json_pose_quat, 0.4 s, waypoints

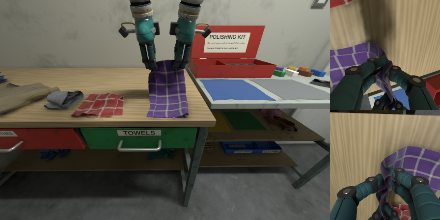R 668 -48 953, 29 12 -95, -94 -14 -30, 0, tips 0 -8 143, 12 5 144, -12 5 145. L 664 46 954, 29 -10 -95, 94 -13 30, 0, tips 0 5 147, 12 -4 147, -12 -5 148. Base. Head 0 33. Camera 197 0 1055, 84 0 -54, 0 -100 0
{"right": {"position": [0.668, -0.048, 0.953], "rotation": [0.140, -0.752, 0.640, -0.072], "gripper": 0.000, "thumb": [0.000, -0.008, 0.143], "index": [0.012, 0.005, 0.144], "middle": [-0.012, 0.005, 0.145]}, "left": {"position": [0.664, 0.046, 0.954], "rotation": [0.137, 0.746, 0.647, 0.077], "gripper": 0.000, "thumb": [0.000, 0.005, 0.147], "index": [0.012, -0.004, 0.147], "middle": [-0.012, -0.005, 0.148]}, "base": [0.000, 0.000, 0.000], "head": [0.000, 0.576]}

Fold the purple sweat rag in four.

{"right": {"position": [0.668, -0.047, 0.940], "thumb": [0.000, 0.006, 0.135], "index": [0.012, -0.006, 0.139], "middle": [-0.012, -0.007, 0.140]}, "left": {"position": [0.664, 0.047, 0.942], "thumb": [0.000, -0.019, 0.133], "index": [0.012, 0.014, 0.138], "middle": [-0.012, 0.014, 0.138]}, "head": [0.011, 0.575]}
